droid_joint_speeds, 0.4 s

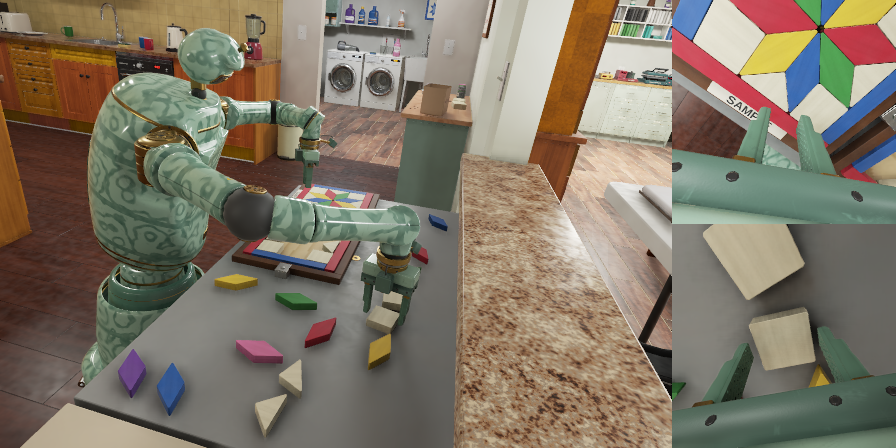R joints 109 52 -99 74 -117 97 -68, 629 -395 29, 0 0 -100, 87 -50 0, 70. L joints 98 59 -76 128 128 -119 -61, 457 237 85, -1 -1 -100, 19 -98 1, 29. Torso joints 137. Base. Camera 435 -1143 592, 9 90 -43, 99 -6 8

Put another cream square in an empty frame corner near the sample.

[-0.02, -0.01, 0.00, -0.01, 0.00, -0.02, 0.01, 0.58, 0.00, 0.00, 0.00, 0.00, 0.00, 0.00, 0.00, 0.73, 0.000, 0.000, 0.000, 0.000]
